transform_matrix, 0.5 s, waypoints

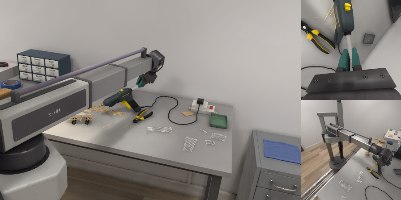R 774 409 166, -9 49 -87, -2 87 50, 10. Base. Camera -108 -730 694, 59 70 -39, 78 -62 7
matrix: -0.995 -0.023 -0.094 0.774 -0.066 0.868 0.492 0.409 0.071 0.496 -0.866 0.166; gripper: 0.010
base: 0.000 0.000 0.000

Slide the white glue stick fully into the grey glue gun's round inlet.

matrix: -0.995 0.024 -0.096 0.751 -0.017 0.916 0.401 0.416 0.097 0.400 -0.911 0.158; gripper: 0.000
